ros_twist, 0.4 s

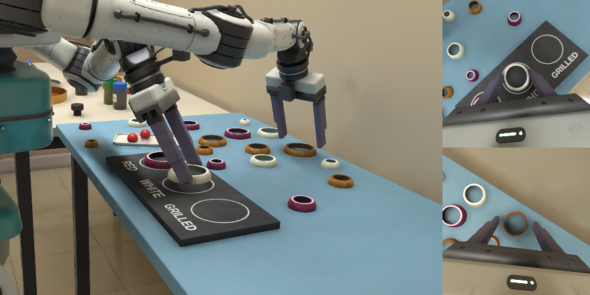R 717 -108 39, 36 10 -93, 26 -97 0, 95. L 349 -192 44, 34 -33 -88, -70 -71 0, 75. Camera -146 -954 361, 57 77 -29, 81 -58 5

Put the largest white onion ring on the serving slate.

right_twist: {linear: {x: 0.000, y: 0.000, z: -0.002}, angular: {x: 0.00, y: 0.00, z: 0.00}}
right_gripper: {position: 0.095}
left_twist: {linear: {x: -0.001, y: 0.000, z: -0.003}, angular: {x: 0.00, y: 0.00, z: 0.00}}
left_gripper: {position: 0.074}
